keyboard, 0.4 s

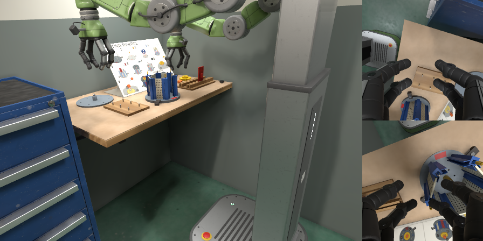R -30 224 1211, -2 100 0, -84 -2 -55, 60, tips 18 -38 147, 18 38 146, -18 18 146, -18 -18 146. L -302 143 858, 1 100 0, -91 1 42, 38, tips 18 27 146, 18 -27 146, -18 -26 146, -18 27 147. Base. Camera 1179, -2 40 92, 100 4 0

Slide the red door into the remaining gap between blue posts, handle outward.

R> d57 r1 w76 q41 x11 thumb 0 6 0 index 0 -4 0 middle 0 6 0 ring 0 -6 0
